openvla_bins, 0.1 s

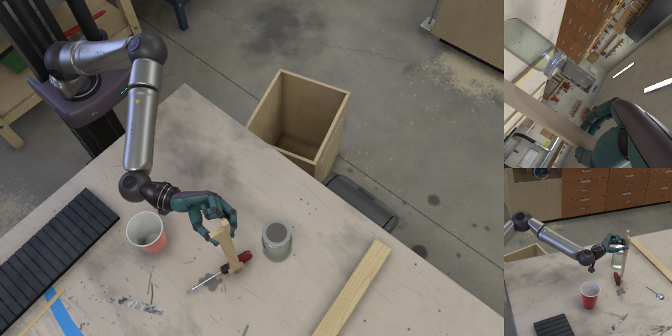R -65 148 957, 52 75 -41, 85 -49 20, 22, tips 16 28 124, 24 64 125, 7 64 125, -10 43 56, -22 41 51. Camera 2033, -6 -48 -88

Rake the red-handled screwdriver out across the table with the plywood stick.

126 123 131 129 135 141 18 128 128 128 128 128 128 128 128 128 128 128 128 128 128 128
